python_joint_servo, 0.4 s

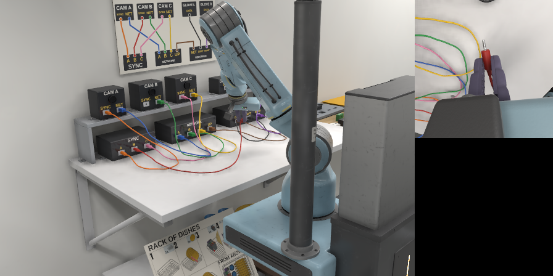R joints -33 35 -65 121 34 30 -9, 503 -170 985, 24 -35 -91, -82 -58 0, 10. Torso joints 505. Base. Camera -604 895 1401, 74 -60 -30, -64 -77 -4
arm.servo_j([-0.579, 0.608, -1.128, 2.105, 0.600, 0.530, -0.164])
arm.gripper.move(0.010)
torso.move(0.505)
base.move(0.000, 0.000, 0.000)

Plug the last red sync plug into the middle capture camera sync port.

arm.servo_j([-0.683, 0.546, -1.069, 2.042, 0.515, 0.567, -0.251])
arm.gripper.move(0.000)
torso.move(0.504)
